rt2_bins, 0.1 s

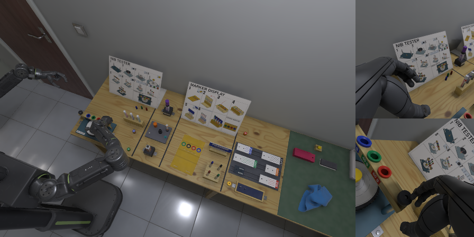R 528 -135 137, 0 -1 -100, 95 33 0, 38, tips 13 15 104, 20 68 106, 5 63 105, -8 33 56, -18 33 50. L 611 155 351, -16 -62 -76, -97 26 0, 41, tips 13 -13 105, 20 -66 106, 5 -66 105, -9 -34 55, -18 -32 50. Base. Camera 165 -775 1382, 41 16 -90, 36 -93 0

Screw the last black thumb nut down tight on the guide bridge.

0 130 131 128 128 128 141 142 128 128 128 128 127 128 128 128 128 128 128 128 128 128 128 128 128 128 128 128 128 126 128 128 128 128 128 128 128 128 128 128 128 128 128 128 128 128 128 128
